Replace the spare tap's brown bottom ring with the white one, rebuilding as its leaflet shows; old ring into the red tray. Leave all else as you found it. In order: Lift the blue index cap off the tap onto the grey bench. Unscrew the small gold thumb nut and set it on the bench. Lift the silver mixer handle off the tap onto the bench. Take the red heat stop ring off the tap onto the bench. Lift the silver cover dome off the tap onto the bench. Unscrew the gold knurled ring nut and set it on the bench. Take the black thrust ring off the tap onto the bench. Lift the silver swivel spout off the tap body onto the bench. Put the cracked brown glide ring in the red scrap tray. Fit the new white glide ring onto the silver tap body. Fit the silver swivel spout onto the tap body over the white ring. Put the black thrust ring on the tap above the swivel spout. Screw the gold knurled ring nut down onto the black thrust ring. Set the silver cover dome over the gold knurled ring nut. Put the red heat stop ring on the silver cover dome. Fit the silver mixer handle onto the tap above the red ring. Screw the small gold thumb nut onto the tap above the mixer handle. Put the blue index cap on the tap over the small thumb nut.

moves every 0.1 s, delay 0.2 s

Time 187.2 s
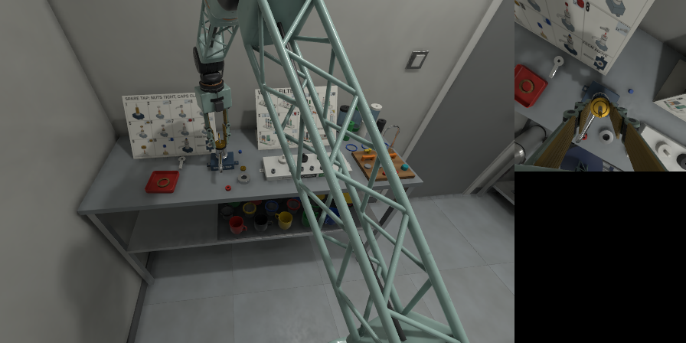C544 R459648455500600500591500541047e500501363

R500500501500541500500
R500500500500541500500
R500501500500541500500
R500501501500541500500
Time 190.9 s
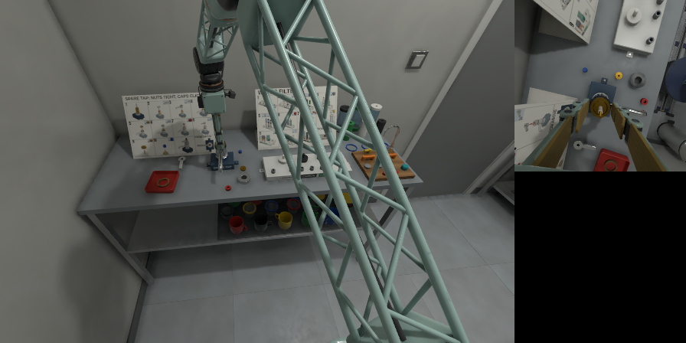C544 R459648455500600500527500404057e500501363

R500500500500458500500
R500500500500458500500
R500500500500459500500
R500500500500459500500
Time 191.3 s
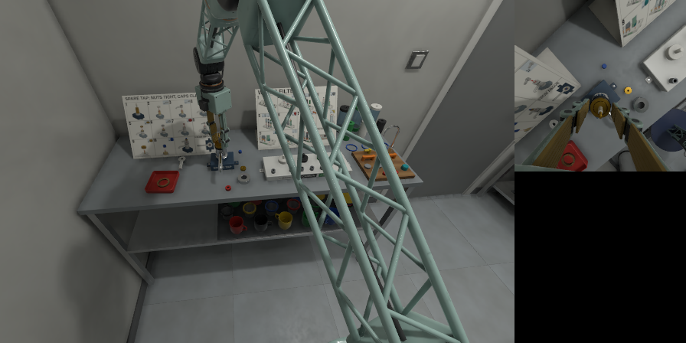C544 R459648455500600500578500438057e500501363

R500500500500458499500
R500500500500458499500
R500500500500458500500
R500500500500458500500
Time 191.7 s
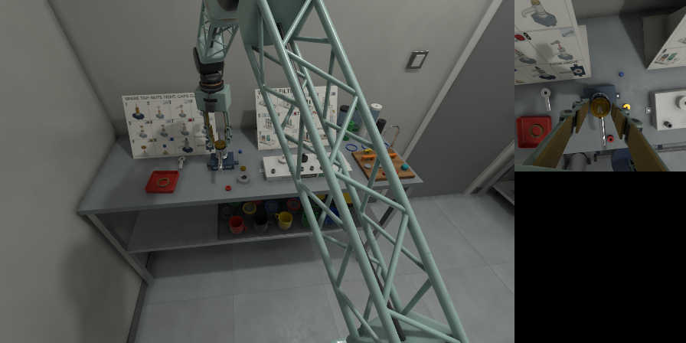C544 R459648455500600500600500494057e500501364

R500499500500458500500
R500500500500458500500
R500501500500458500500
R500500500500459500500
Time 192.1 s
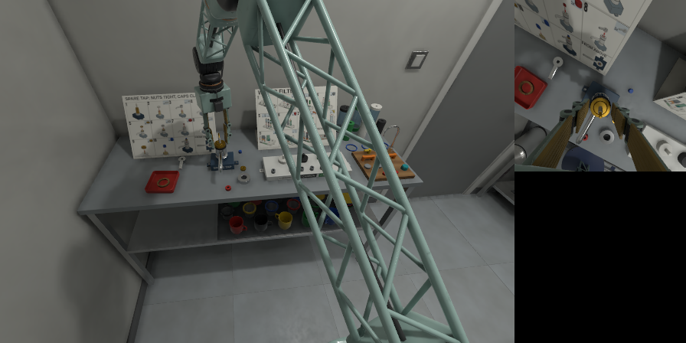C544 R459648455500600500585500553057e500501364

R500500500500459500500
R500500500500458500500
R500500500500458500500
R500500500500458500500
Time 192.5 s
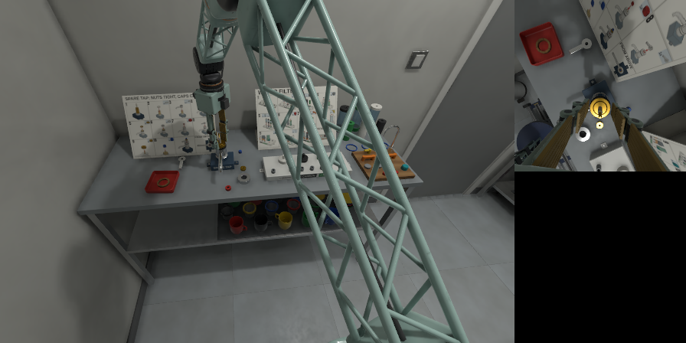C544 R459648455500600500539500592057e500501364

R500500500500458500500
R500500500500458500500
R500500500500458500500
R500500500500459500500
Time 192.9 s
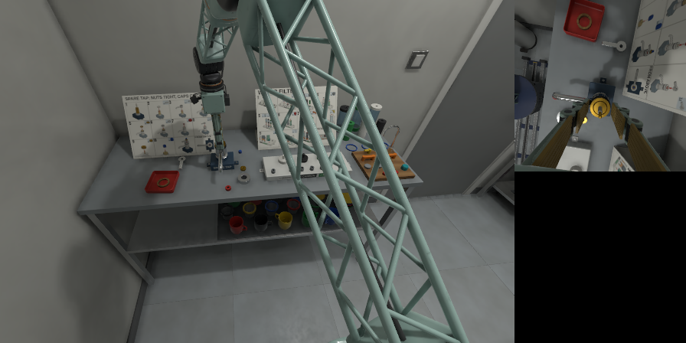C544 R459648455500600500478500597057e500501364

R500500500500459500500
R500500500500460500500
R500500500500473500500
hold
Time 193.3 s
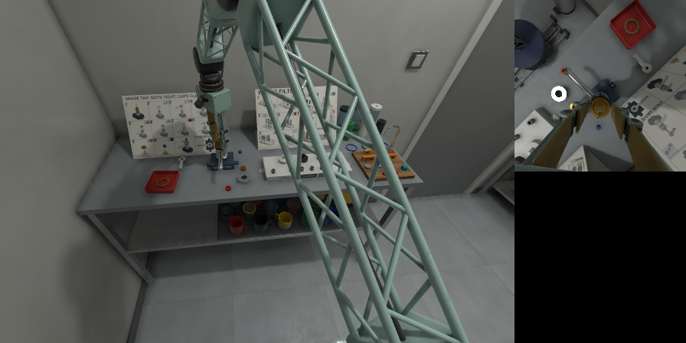C544 R459648455500600500426500567057e500501364

hold
R500500500500501500460
R500500500500500500460
R500500500500500500460
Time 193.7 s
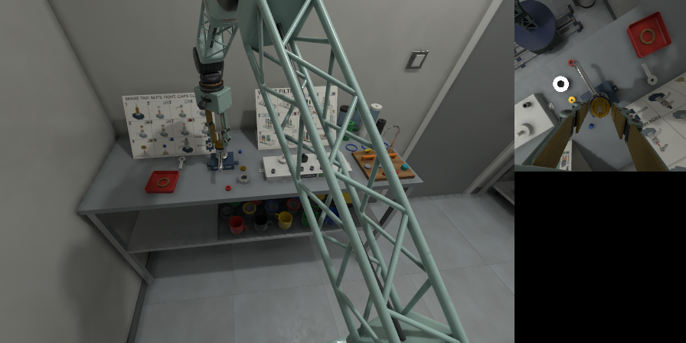C544 R459648455500600500416500554057e500501364

R500500500500500500490
R500500500500500500490
R500500500500500500490
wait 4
R500500500500518500500
R500500500500535500500
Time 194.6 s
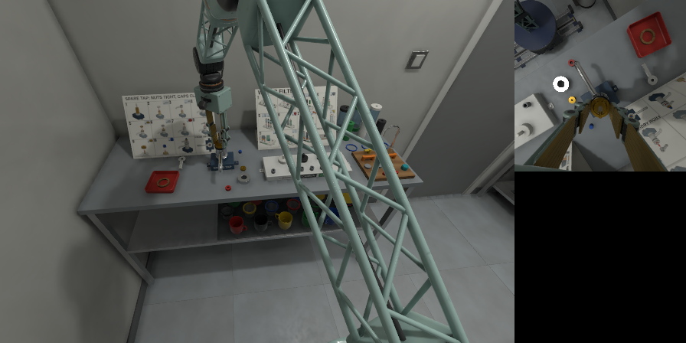C544 R459648455500600500416500554048e500501364

R500500500500542500500
R500500500500542500500
R500500500500542500500
R500500500500542500500
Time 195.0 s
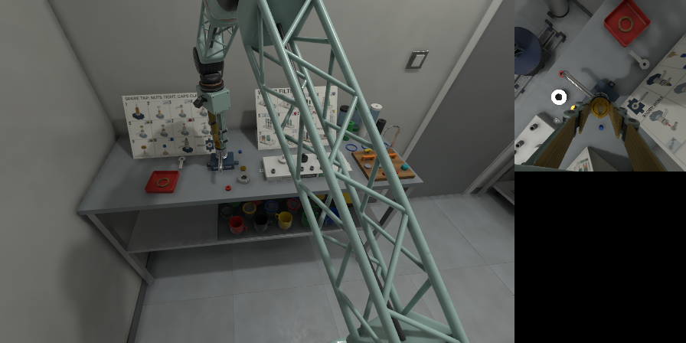C544 R459648455500600500444500583048e500501364

R500500500500543500500
R500500500500543500500
R500500500500542500500
R500500500500542500500
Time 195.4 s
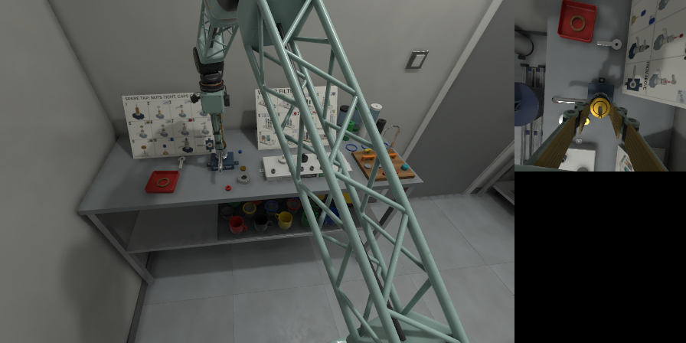C544 R459648455500600500503500600048e500501364

R500500500500542500500
R500500500500542500500
R500500500500542500500
R500500500500543500500
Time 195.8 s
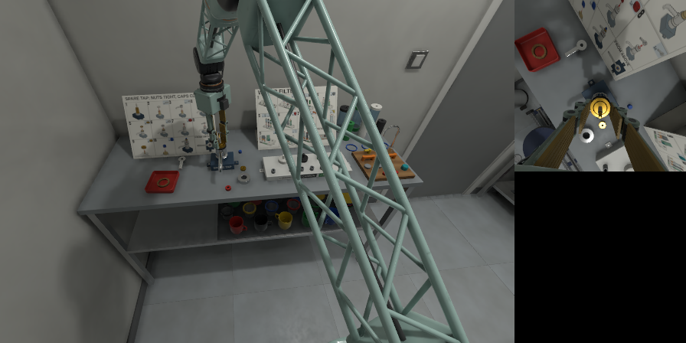C544 R459648455500600500560500580048e500501364

R500500500500542500500
R500500500500542500500
R500500500500542500500
R500500500500542500500
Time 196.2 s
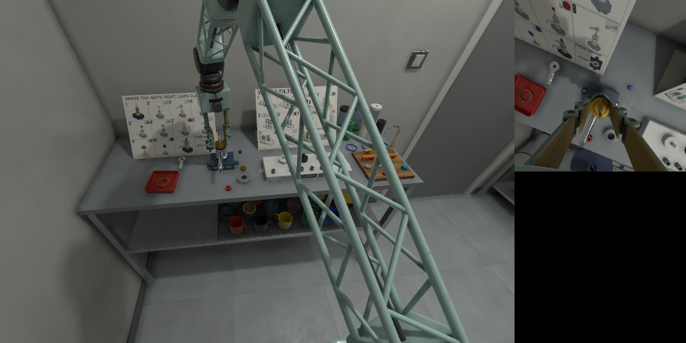C544 R459648455500600500595500530048e500501364

R500500500500542500500
R500500500500542500500
R500500500500543500500
R500500500500543500500
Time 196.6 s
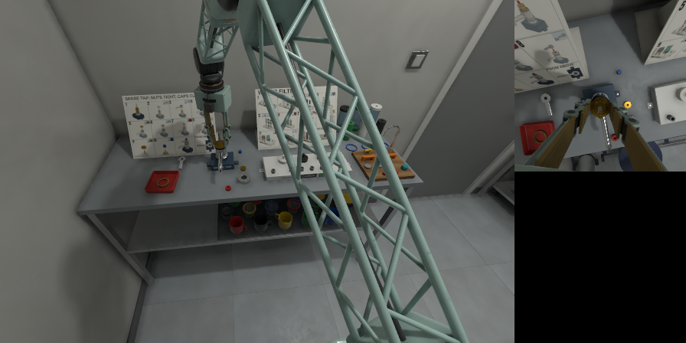C544 R459648455500600500595500469048e500501364

R500501500500544500500
R500501500500542500500
R500501500500530500500
R500500500500514500500
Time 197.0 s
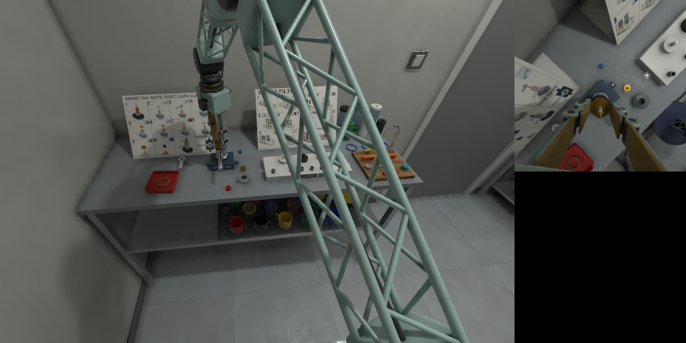C544 R459648455500600500561500420048e500501364

hold
hold
R500500500500502500512
hold
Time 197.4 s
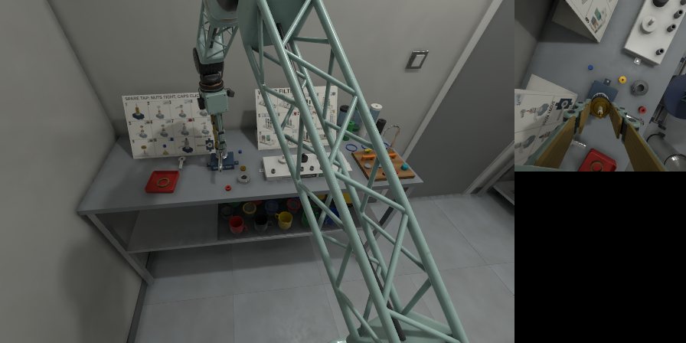C544 R459648455500600500538500408047e500501364

hold
hold
R500499500500501500515
R500492500500499500500
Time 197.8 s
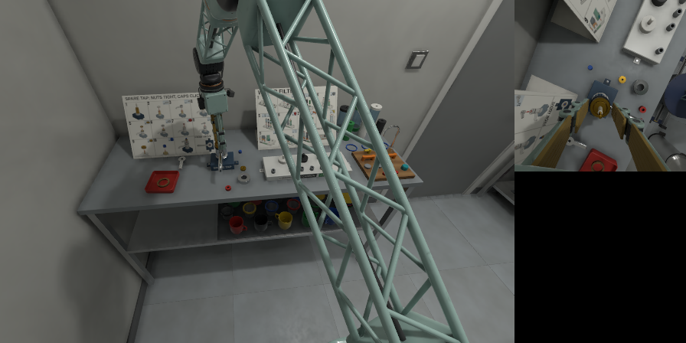C544 R459648455500600500537500407060e500501364

R500482500500497500500
R501473500500492500500
R502469499500486500500
R504468496500482500500
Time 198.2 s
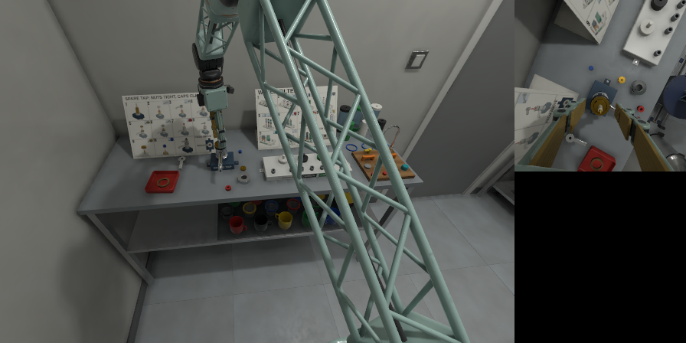C544 R459643455500600500540500408074e501499362

R506468493499481500500
R510474489499482500500
R515481485499483500500
R519492481500482500500
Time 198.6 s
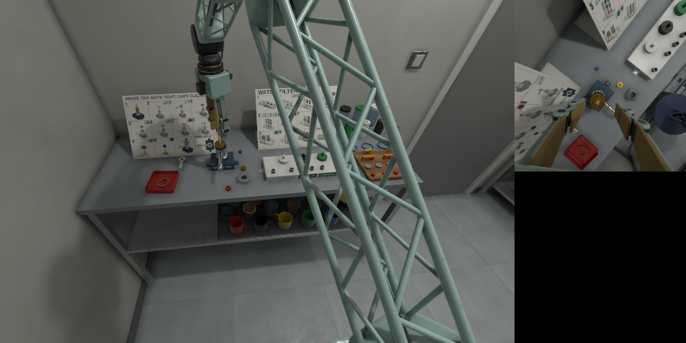C544 R461630453500600501562501422074e503492357

R521503479500482499500
R521513479499482499500
R520518481499482499500
R518521483499481499500
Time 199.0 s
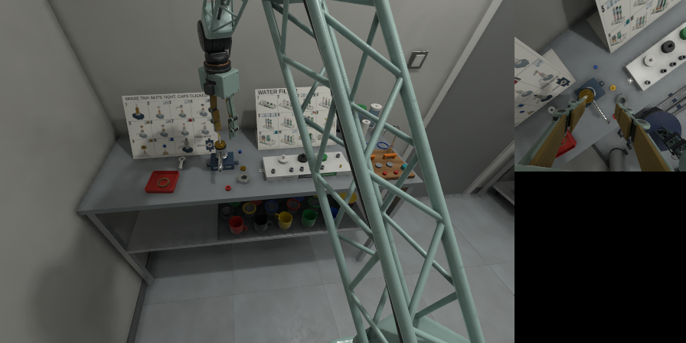C544 R469628445500600501580501440074e508484351

R516523484499481499500
R515526485499482499500
R514527486499482500500
R513527487499482500500
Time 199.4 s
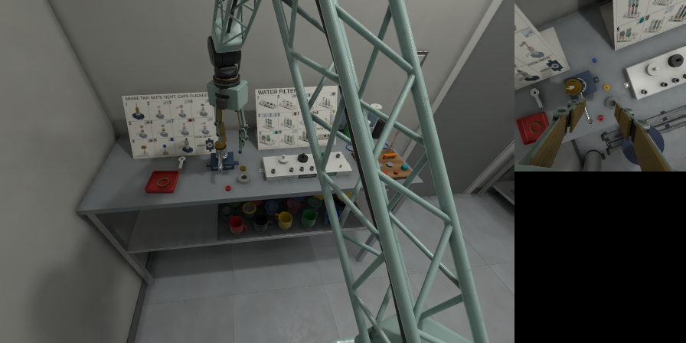C544 R477638438500600501594500465074e511482349

R512528488499482499500
R511529489500482499500
R510529490500482500500
R510530491500481500500
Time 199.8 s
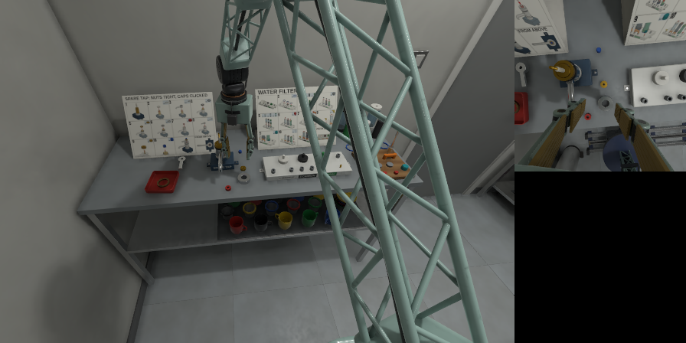C544 R482650432500600500600500491074e512484352

R508531492500481500500
R505530493500483500500
R504528496500484500500
R502522498500488500500
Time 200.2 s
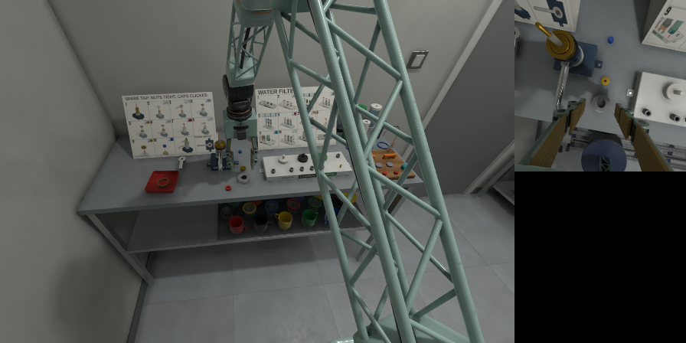C544 R486662429500600500598500519074e512488356

R501515499500492500500
R500506500501496500500
hold
hold
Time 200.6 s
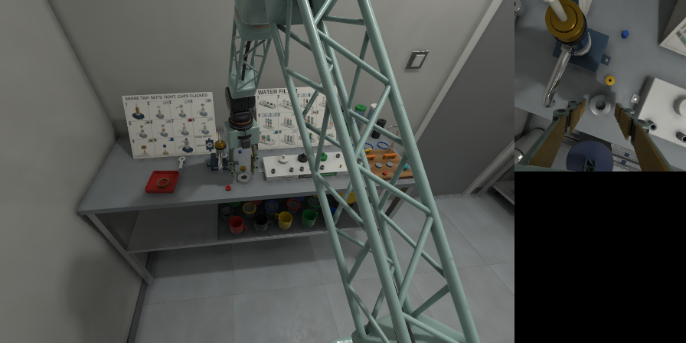C544 R487671428500600500594500534074e511492360

R500500500
hold
hold
R500507500
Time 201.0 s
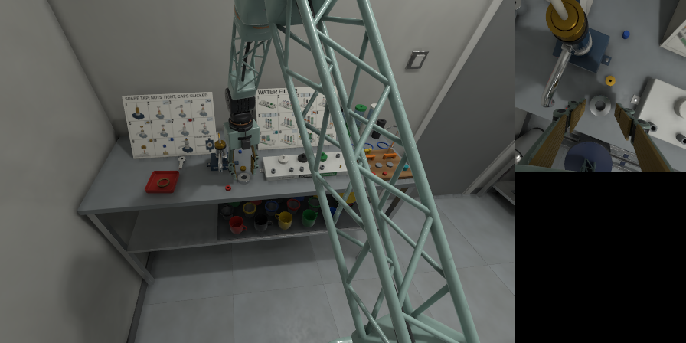C544 R487671428500600500594500535074e511492360

R500514500
R500516500
R500511499
R500505499
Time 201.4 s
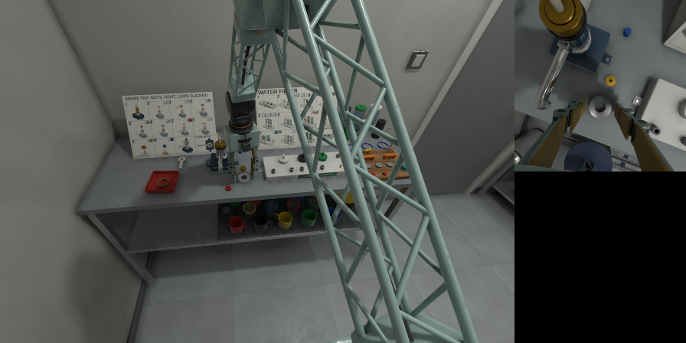C544 R487675428500600500594500535074e511494362

R500503500
hold
R500500500500500500460
R500500500500500500460
R500500500500500500460
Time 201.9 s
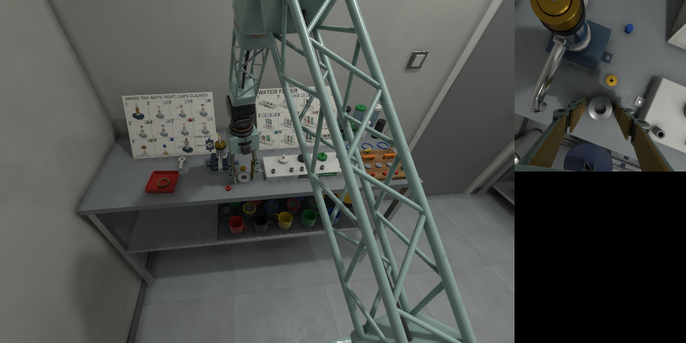C544 R487677428500600500594500535075e510496363

R500500500500500500460
R500500500500500500490
R500500500500500500490
R500500500500500500490
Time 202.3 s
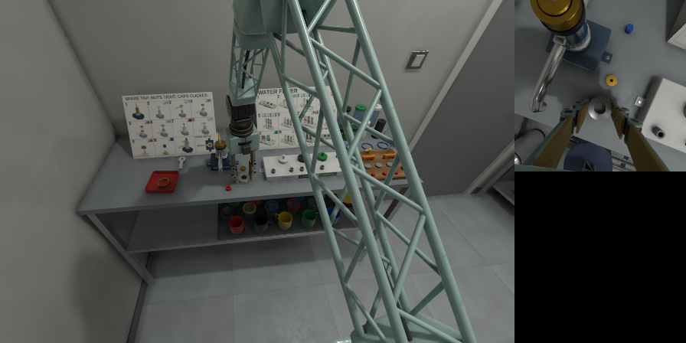C544 R487677428500600500594500535055e510496363

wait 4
R500488500
R500473500
R499455500500501500500
R497447503499503499500
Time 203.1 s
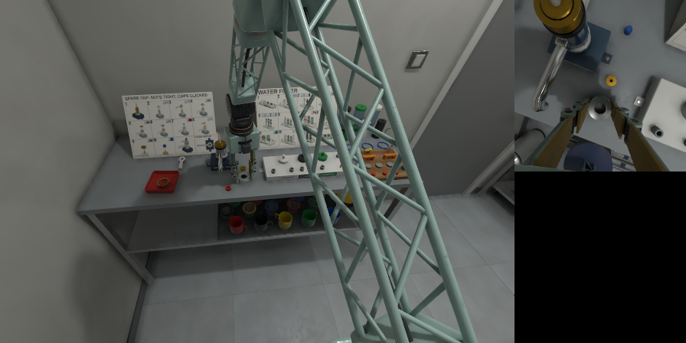C544 R487674428500600500594500535055e510495362

R493444508499505499500
R487446513499507500500
R481450519499507500500
R475454525499507500500
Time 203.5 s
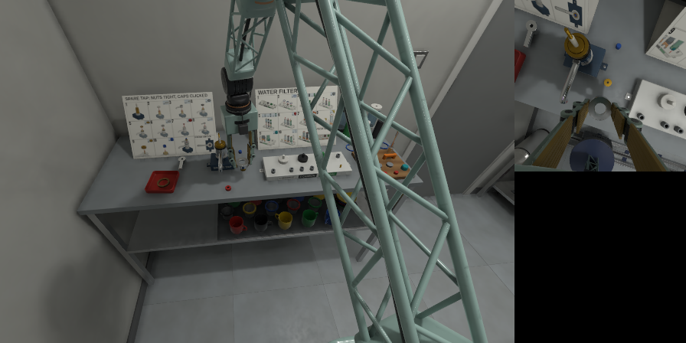C544 R485652430500600501596500530055e513484353

R470461531499507500500
R466468534500507500500
R464477536500506500500
R464485536501506501500
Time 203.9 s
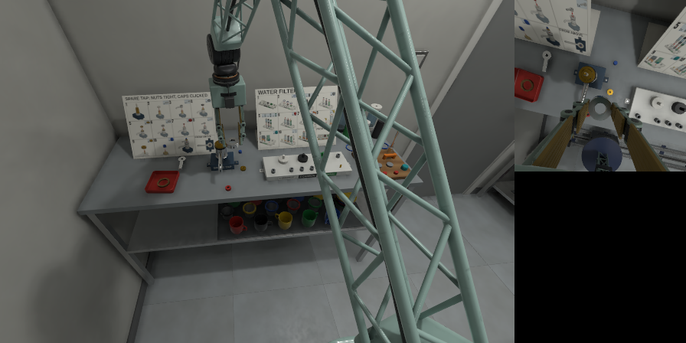C544 R474633441500600499598500519055e511482350

R471498530501505501500
R480510520502503501500
R490524510
R497533504502501501500
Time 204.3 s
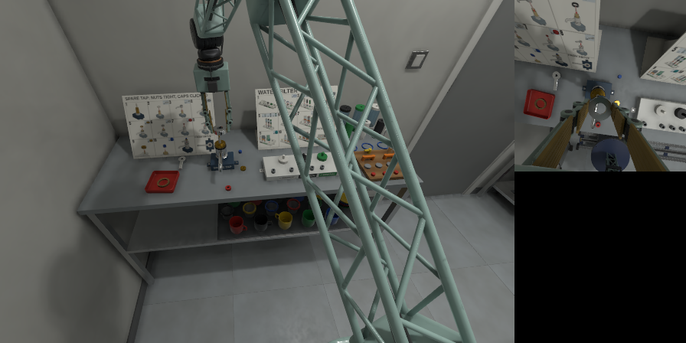C544 R461629453501600498599499512055e504492357

R500531501
R500523500
R500512500
R500504500
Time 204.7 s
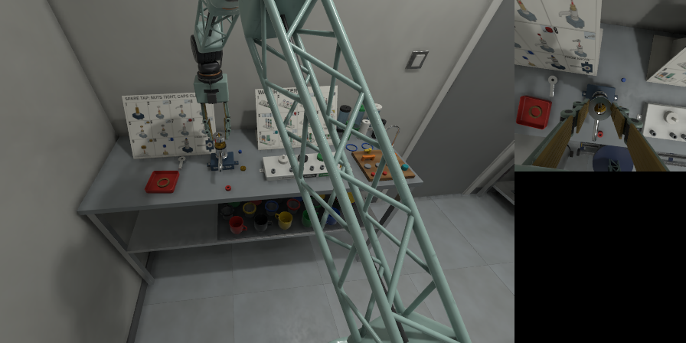C544 R460640455500600500599500510055e501497361

hold
hold
R500504500
R500509500
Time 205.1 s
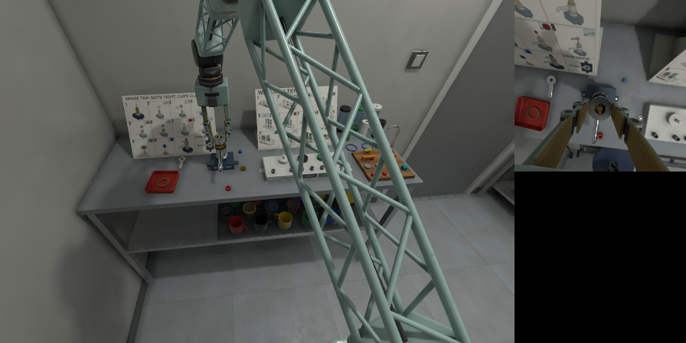C544 R460642455500600500599500510055e501498362

R500513500
R500513500
R500511500
R500510500
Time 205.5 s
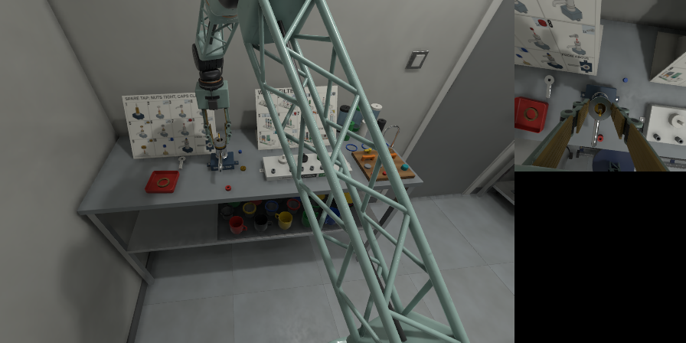C544 R460646455500600500599500511055e500500363

R500508500
R500511500
hold
R500512500
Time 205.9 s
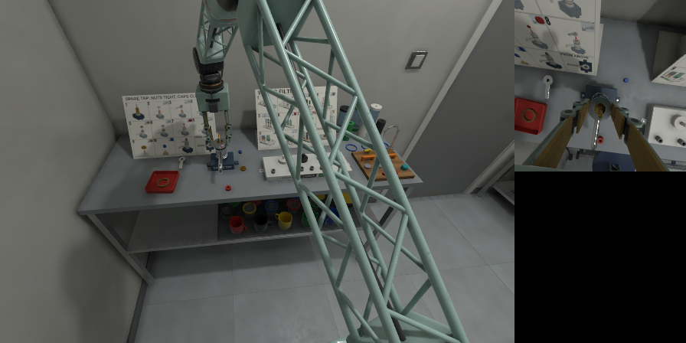C544 R459648455500600500599500510055e500501364

R500511500
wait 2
R500507500
R500504500
R500501500
R500498500
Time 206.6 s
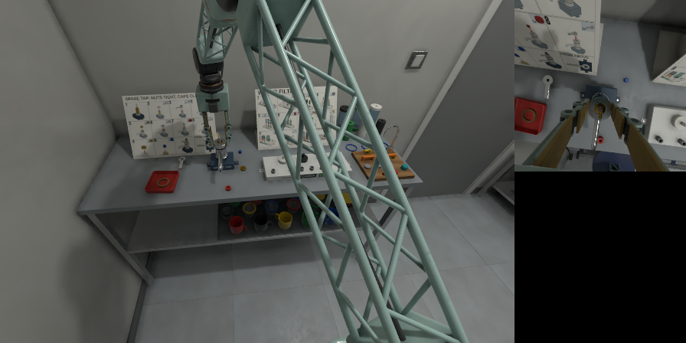C544 R459648455500600500599500510055e500501364

hold
hold
hold
R500498500500500500512
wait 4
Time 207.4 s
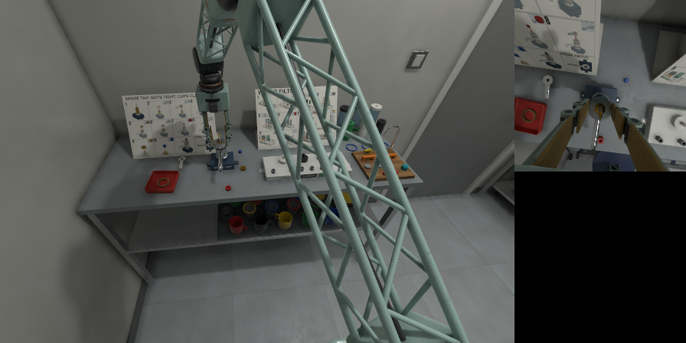C544 R459648455500600500599500510056e500501363

hold
R500495500
R500485500
R502478493500500500475
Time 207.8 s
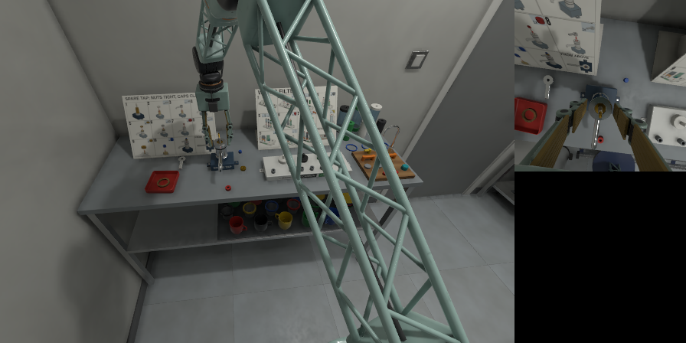C544 R459648455500600500599500510067e500501363

R505477482
R508482467
R511487454
R514494446
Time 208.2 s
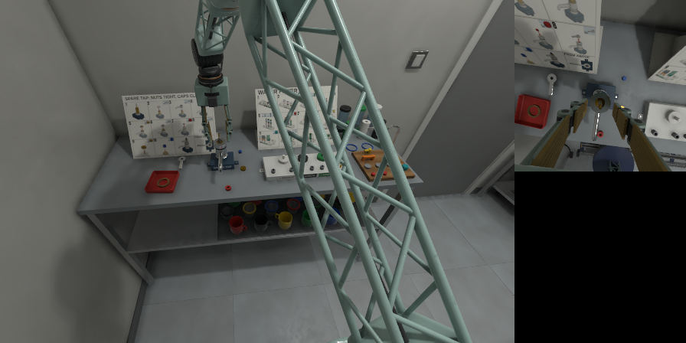C544 R460640452500600501599500510058e502495359

R515501444
R514513447
R512526452
R509539462
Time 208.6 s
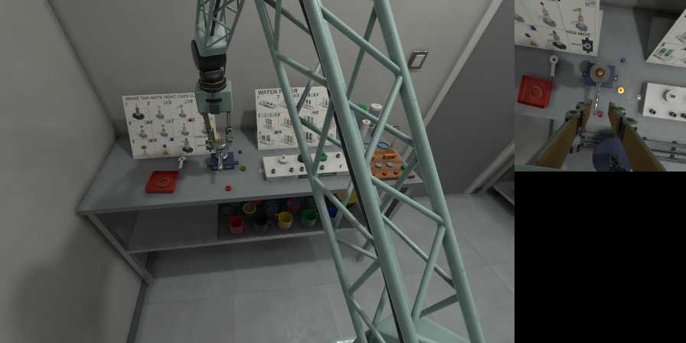C544 R466637431500600502599500510042e506480345

R506549476
R503554490
R502554497
R501545499
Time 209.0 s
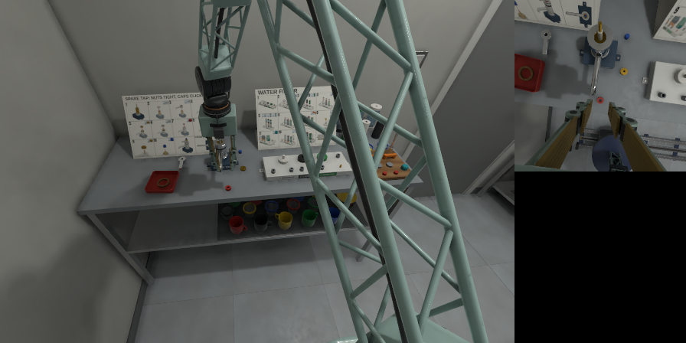C544 R469652415500600502599500511042e504479343

R500531500
R500516500
R500506500
hold
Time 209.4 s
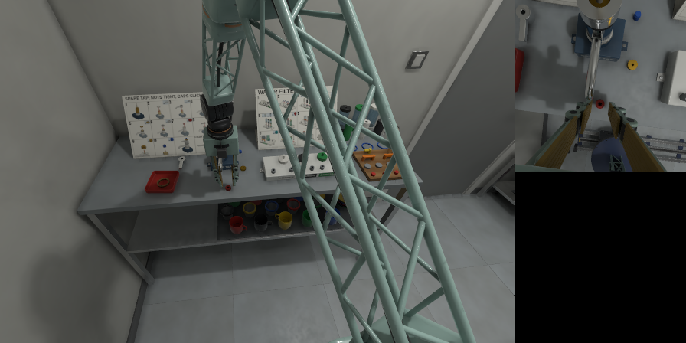C544 R470671414501600500599499510042e500490353

hold
hold
R500504500
R500509500
R500510500
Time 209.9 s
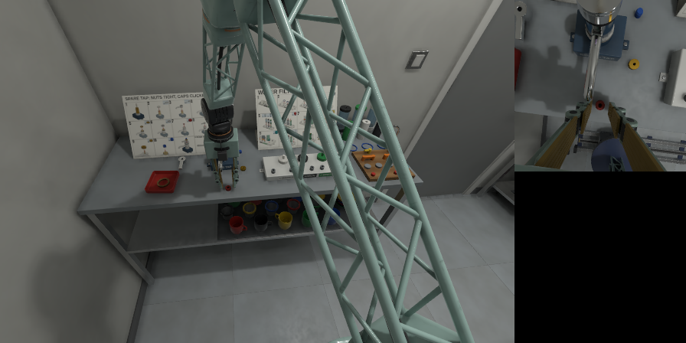C544 R470672414500600500599500510042e499491354

R500507500
hold
R500502500
R500501500500500500460
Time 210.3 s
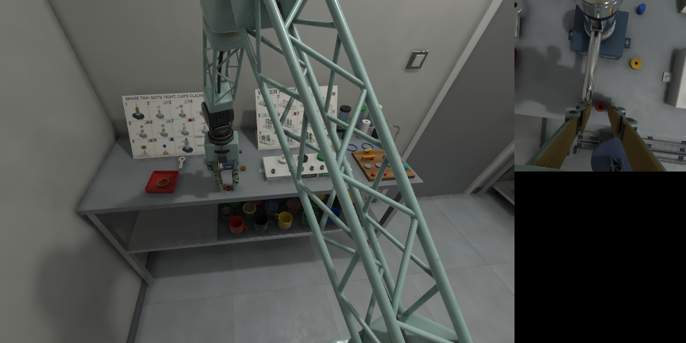C544 R470676414500600500599500510042e498493355

R500501500500500500460
R500500500500500500460
R500499500500500500460
hold
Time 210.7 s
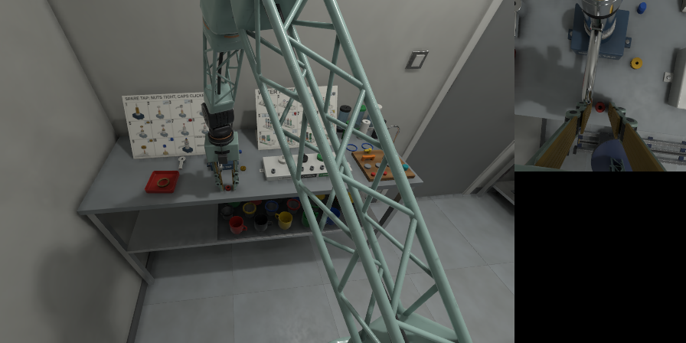C544 R470676414500600500599500510040e498493356

R500500500
hold
hold
R500488500
R500474500
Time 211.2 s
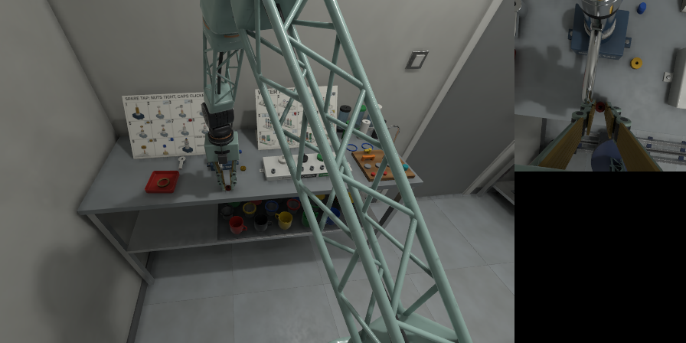C544 R470676414500600500599500510023e498493356

R500457499
R500449501
R499444503
R498443507
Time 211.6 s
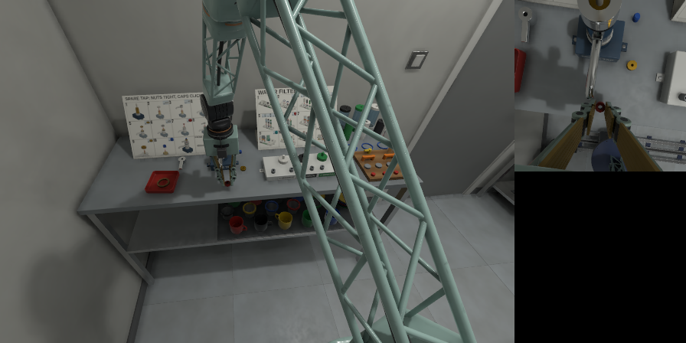C544 R470666414500600501599500510023e501487350

R496447516
R494451526
R491459536
R489466543
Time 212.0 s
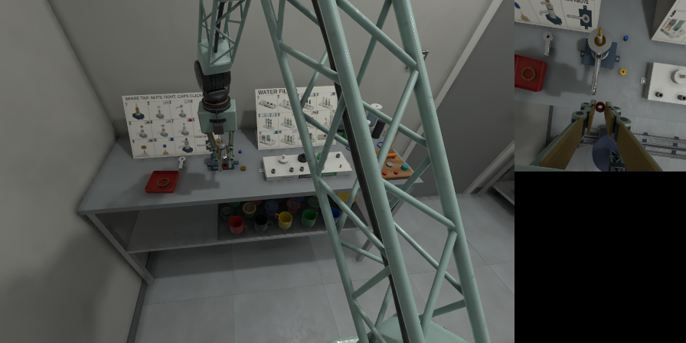C544 R469643417500600501599500510023e506476341

R487476550
R486485553
R486494552
R487502548
